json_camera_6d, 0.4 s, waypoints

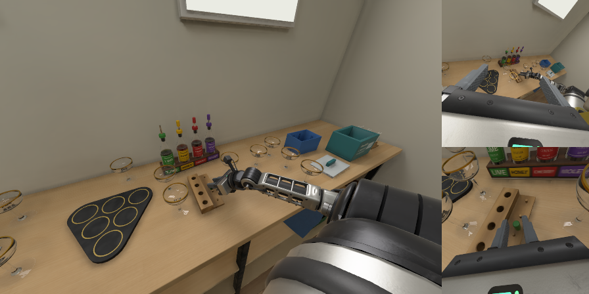R -36 157 645, -67 24 70, 57 -44 69, 28. L -379 -24 -40, 24 -21 95, 97 -6 -25, 110. Base. Head -42 32. Camera 527, 0 -85 -53
{"right": {"position": [-0.036, 0.157, 0.645], "rotation": [-0.475, -0.866, -0.155, 0.572, -0.437, 0.694], "gripper": 0.028}, "left": {"position": [-0.379, -0.024, -0.040], "rotation": [-0.110, -0.977, -0.185, 0.965, -0.061, -0.253], "gripper": 0.110}, "base": [0.000, 0.000, 0.000], "head": [-0.728, 0.562]}

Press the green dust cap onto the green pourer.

{"right": {"position": [-0.042, 0.166, 0.655], "rotation": [-0.475, -0.866, -0.155, 0.572, -0.438, 0.694], "gripper": 0.028}, "left": {"position": [-0.379, -0.024, -0.040], "rotation": [-0.110, -0.976, -0.185, 0.965, -0.061, -0.253], "gripper": 0.110}, "base": [0.000, 0.000, 0.000], "head": [-0.730, 0.561]}
